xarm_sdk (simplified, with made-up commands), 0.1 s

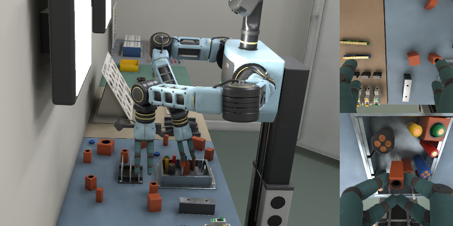R 236 11 979, -26 0 -96, 1 -100 0, 13, tips 19 -14 130, 19 15 130, -19 6 127, -19 -5 127. L 410 295 1101, 0 0 -100, 0 -100 0, 112, tips 19 66 131, 19 -66 131, -19 -66 131, -19 66 131. Base. Camera 436 1490 1722, -8 -93 -36, -100 6 6
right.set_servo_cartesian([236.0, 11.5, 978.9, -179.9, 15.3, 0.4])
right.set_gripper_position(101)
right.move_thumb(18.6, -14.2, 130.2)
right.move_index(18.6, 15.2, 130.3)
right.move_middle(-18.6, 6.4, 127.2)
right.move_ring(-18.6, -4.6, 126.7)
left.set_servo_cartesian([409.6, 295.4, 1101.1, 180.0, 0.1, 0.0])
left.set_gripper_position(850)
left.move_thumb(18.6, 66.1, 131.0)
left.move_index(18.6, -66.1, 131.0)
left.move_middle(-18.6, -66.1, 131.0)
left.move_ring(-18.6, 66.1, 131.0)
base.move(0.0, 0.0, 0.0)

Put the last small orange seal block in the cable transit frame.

right.set_servo_cartesian([236.1, 11.5, 971.6, -179.9, 15.3, 0.4])
right.set_gripper_position(3)
right.move_thumb(18.6, -0.8, 124.9)
right.move_index(18.6, -8.0, 119.0)
right.move_middle(-18.6, -6.2, 120.2)
right.move_ring(-18.6, 7.5, 119.9)
left.set_servo_cartesian([409.6, 295.4, 1101.0, 180.0, 0.2, 0.0])
